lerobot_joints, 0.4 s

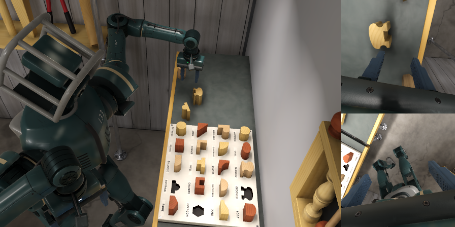R joints 149 54 -103 115 -43 107 -95, 290 -218 367, 0 0 -100, -35 -94 0, 110. L joints 76 129 -82 111 97 -84 -93, 154 593 112, 1 0 -100, -96 -27 0, 51. Torso joints 348. Base. Camera 649 -426 1124, -34 58 -74, 86 51 1
{"right_j1.pos": 149.0, "right_j2.pos": 53.6, "right_j3.pos": -102.6, "right_j4.pos": 114.6, "right_j5.pos": -43.2, "right_j6.pos": 107.4, "right_j7.pos": -95.3, "right_grip.pos": 100, "left_j1.pos": 76.3, "left_j2.pos": 129.2, "left_j3.pos": -82.3, "left_j4.pos": 110.7, "left_j5.pos": 97.4, "left_j6.pos": -83.9, "left_j7.pos": -92.6, "left_grip.pos": 46, "t1.pos": 348.1, "forward.pos": 0.0, "left.pos": 0.0, "turn_left.pos": 0.0}

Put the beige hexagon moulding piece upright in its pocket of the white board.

{"right_j1.pos": 149.0, "right_j2.pos": 53.6, "right_j3.pos": -102.6, "right_j4.pos": 114.6, "right_j5.pos": -43.2, "right_j6.pos": 107.4, "right_j7.pos": -95.3, "right_grip.pos": 100, "left_j1.pos": 77.0, "left_j2.pos": 132.3, "left_j3.pos": -86.6, "left_j4.pos": 94.6, "left_j5.pos": 98.6, "left_j6.pos": -83.4, "left_j7.pos": -114.2, "left_grip.pos": 46, "t1.pos": 348.1, "forward.pos": -0.1, "left.pos": 0.2, "turn_left.pos": 0.0}
